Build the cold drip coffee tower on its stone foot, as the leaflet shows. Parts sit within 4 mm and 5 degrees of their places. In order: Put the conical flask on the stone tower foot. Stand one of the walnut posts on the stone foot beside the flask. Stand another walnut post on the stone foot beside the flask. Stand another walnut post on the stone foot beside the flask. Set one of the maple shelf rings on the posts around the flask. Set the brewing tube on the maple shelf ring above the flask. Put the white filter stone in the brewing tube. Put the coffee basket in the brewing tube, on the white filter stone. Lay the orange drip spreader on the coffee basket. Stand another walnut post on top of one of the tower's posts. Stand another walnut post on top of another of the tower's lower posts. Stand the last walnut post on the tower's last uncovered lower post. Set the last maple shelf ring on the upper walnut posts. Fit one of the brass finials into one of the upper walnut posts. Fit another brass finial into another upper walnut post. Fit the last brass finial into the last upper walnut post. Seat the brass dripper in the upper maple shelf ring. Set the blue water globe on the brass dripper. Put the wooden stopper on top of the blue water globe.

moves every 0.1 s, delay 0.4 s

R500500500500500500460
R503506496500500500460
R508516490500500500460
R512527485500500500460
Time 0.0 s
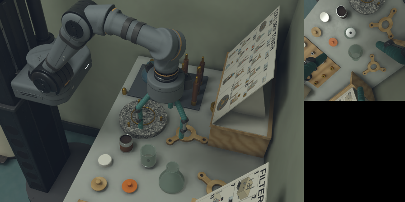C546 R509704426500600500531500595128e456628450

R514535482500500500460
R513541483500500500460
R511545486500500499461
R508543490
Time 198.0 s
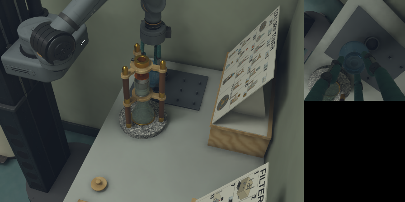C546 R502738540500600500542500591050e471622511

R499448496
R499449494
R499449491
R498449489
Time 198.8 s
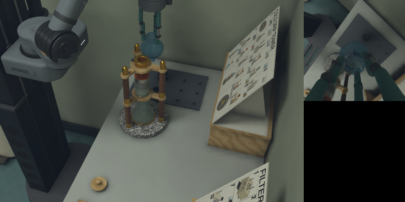C546 R501697535500600500542500591050e460600499

R495457473
R494459468
R494463465
R493468460
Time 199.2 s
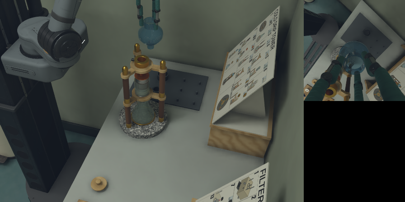C546 R499673526500600500542500591050e453593491

R492474456
R491483453
R491492452
R493503460
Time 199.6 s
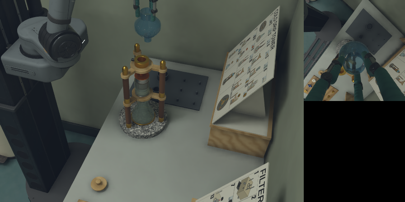C546 R496658510500600501542499591050e446589481

R495511472
R498513486
R500510496
R500505500
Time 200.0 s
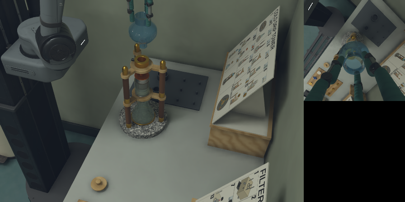C546 R492656492500600501542500591050e437588473

hold
hold
hold
R501501500
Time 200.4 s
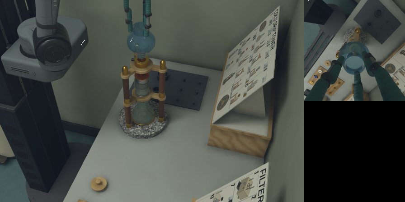C546 R492660490499600500542501591050e436588472

R501503500
R501505500
R500505501
R500505501
R500505500
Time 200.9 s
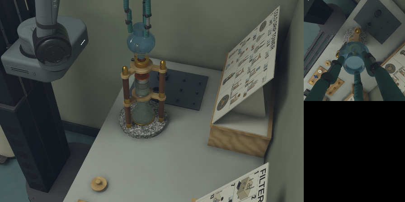C546 R492661489499600500542500591050e436588472

R500505500
R500505500
R500506500
R500506500
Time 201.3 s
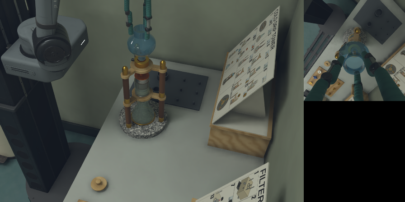C546 R492663490499600500542500591050e436588472

R500505500
R500505500
R500505500
R500504500
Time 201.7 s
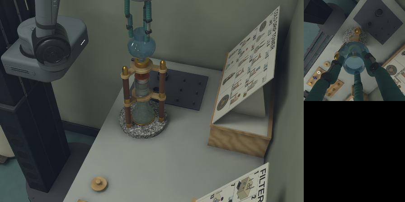C546 R492665490499600500542501591050e436588472

hold
hold
R500500500500500500511
hold
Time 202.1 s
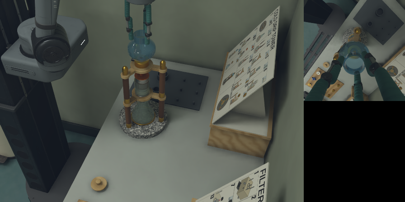C546 R492668490499600500542501591050e437588472

hold
hold
hold
hold
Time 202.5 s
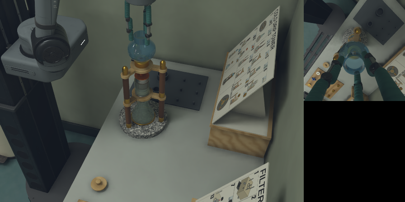C546 R492668490499600500542500591054e437588472

R500488500
R499477498
R495477490
R490483480
R483491466
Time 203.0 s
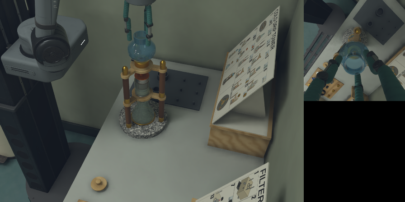C546 R492666490499600500542500591061e436588472

R478498456
R476504452
R477509452
R477514454e478500488
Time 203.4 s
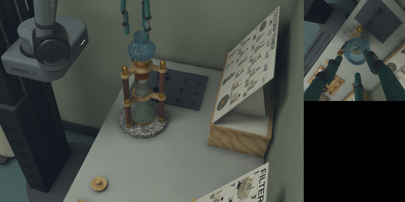C546 R489659484500600500542500591061e430588469

R478518455
R478522456
R480526458
R481530461
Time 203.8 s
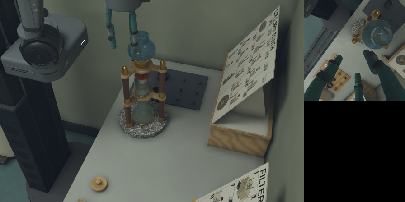C546 R479661463500600501542500591061e419587463

R481532462
R482535465
R484539467
R486542470
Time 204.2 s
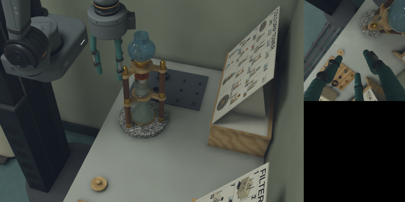C546 R469674442499600501542500591061e414588460

R488544474
R489546477
R490548480
R492549482e516518476
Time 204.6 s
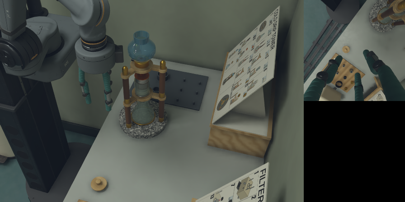C546 R462688430499600501542500591061e417589454

R494550485e516523476
R495551488e519526476
R497552491e522528476
R498553493
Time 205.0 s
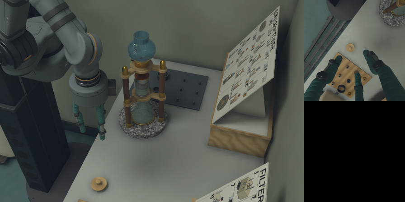C546 R457709420499600501542500591061e424596443

R499552495
R500547497
R501539498
R501526499
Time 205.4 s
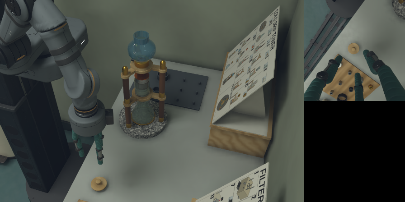C546 R454734415499600501542500591061e434608432

R501513500
hold
hold
hold
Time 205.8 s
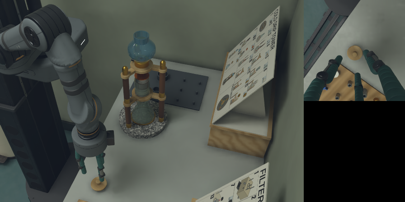C546 R454751414499600500542500591061e441621426

hold
R500508501500500500473
R500516501
R500522500
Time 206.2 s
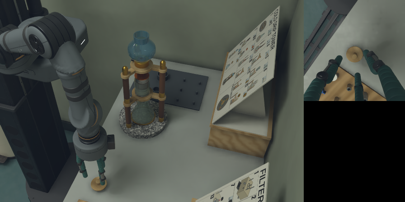C546 R454752414499600500542500591061e441622425

R501523500
R500519500
R500514500
R500507500
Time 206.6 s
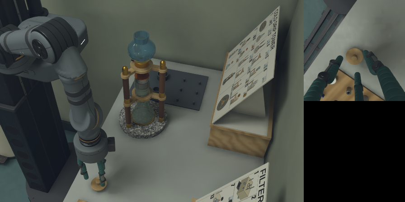C546 R454760414499600500542500591046e443627424

hold
hold
R500500500500500500478
hold
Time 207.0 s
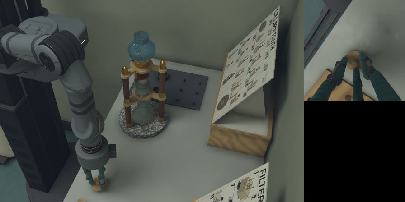C546 R454765414499600500542500591034e446633422

hold
hold
hold
hold
R500498500
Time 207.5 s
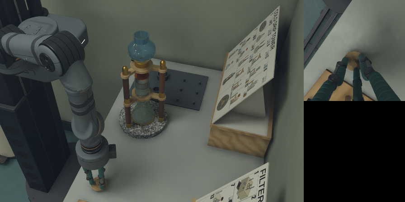C546 R454765414499600500542500591024e446633422

R500485500500500500493
R500470500500500500504
R500457502
R501450505
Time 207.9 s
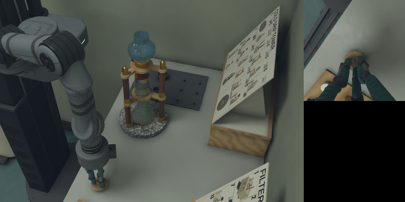C546 R454764414499600500542500591017e445632422

R503447507
R504447509e477460526
R505448512
R506449515
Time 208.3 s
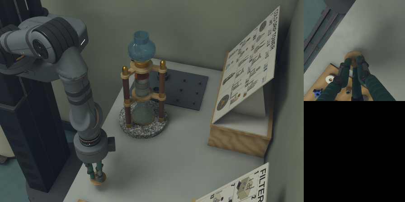C546 R454750414500600500542500591016e440617428

R509449517
R510450519
R511451522
R511452524
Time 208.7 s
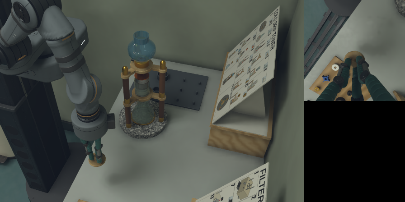C546 R456727419500600499542501591016e430601439

R513454525
R514456527
R515457530
R516458532
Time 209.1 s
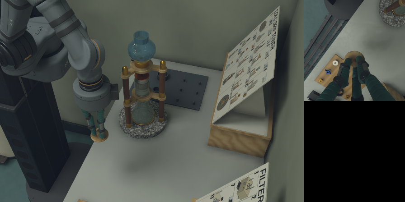C546 R461703429500600499542501591016e421592451

R517459533
R517461534
R518463536
R519465538
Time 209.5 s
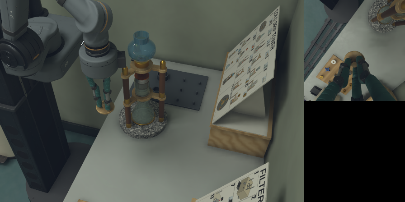C546 R466686439500600499542501591016e415588459

R520467540
R521469541
R522471543
R522474544
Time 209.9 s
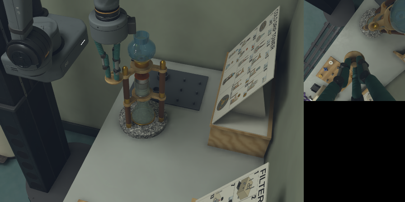C546 R474669454500600499542501591016e417587463

R522480545
R522487544
R518499536
R512510524
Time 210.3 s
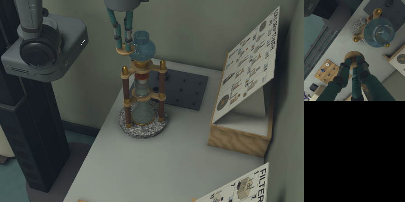C546 R483656471500600500542501591016e426587467

R505513511
R501510503
R500505500
hold
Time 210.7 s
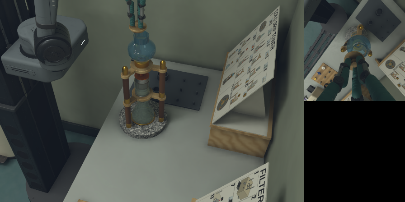C546 R491653488499600499542501591016e436588472

hold
R500500500
R500502500
R500505500
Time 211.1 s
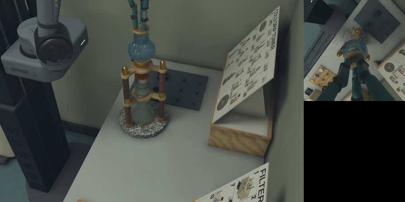C546 R492656490499600500542500591016e436588472

R500506500
R501505500
R500505500
R500506500
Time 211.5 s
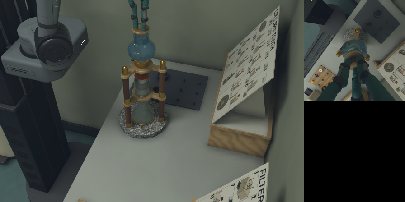C546 R492657490499600500542500591016e436588472

R500506500
R500505500
R500504500
hold
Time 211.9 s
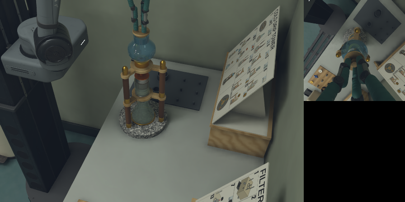C546 R492659490499600500542500591016e436588472

R500501500
hold
hold
R500500500500500500511
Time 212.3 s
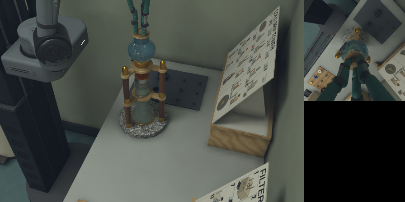C546 R492661490499600500542500591016e436588472

hold
hold
hold
hold
hold
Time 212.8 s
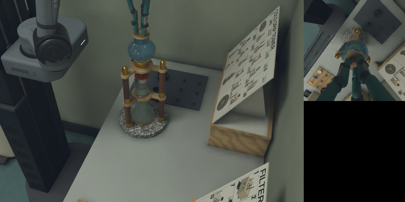C546 R492661490499600500542500591021e436588472

R500489500500500500540
R501477500500500500540
R508474498500500500540
R517477495499500500540
R530485491499500500540
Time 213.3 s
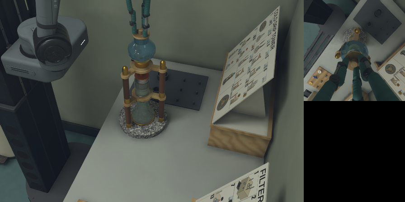C546 R492660490499600500542500591028e436588472

R540494488500500501540e541510504
R545501487500500501533e546514503
R544504486
R540503488
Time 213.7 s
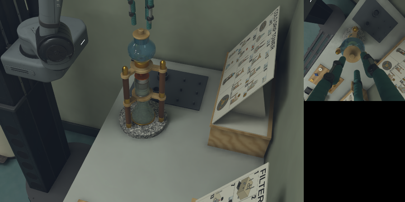C546 R497650488500600500542500591053e443589474

R534501490
R522500493
R510499496
R503499498
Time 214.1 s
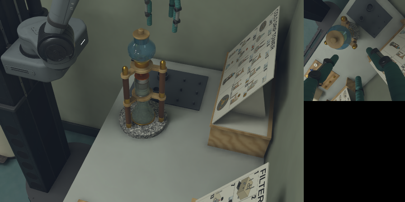C546 R517650482498600500543500591090e462595476

hold
hold
hold
hold
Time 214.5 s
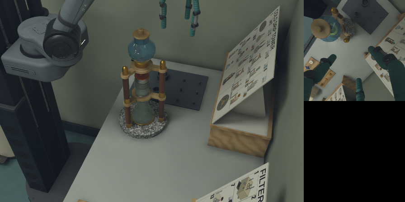C546 R523650480499600500542501591090e469597476

hold
hold
hold
hold
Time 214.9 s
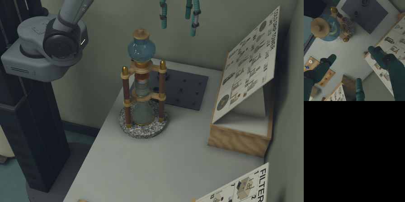C546 R523650480499600500542501591090e468597476

hold
hold
hold
hold
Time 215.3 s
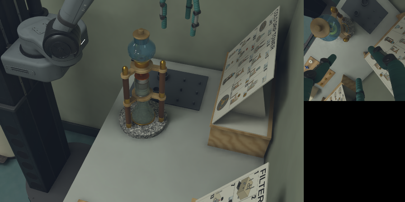C546 R523650480499600500542501591090e468597476

hold
hold
hold
hold
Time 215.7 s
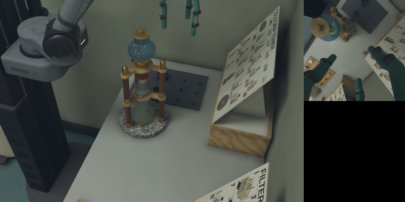C546 R523650480499600500542501591090e468597476

done
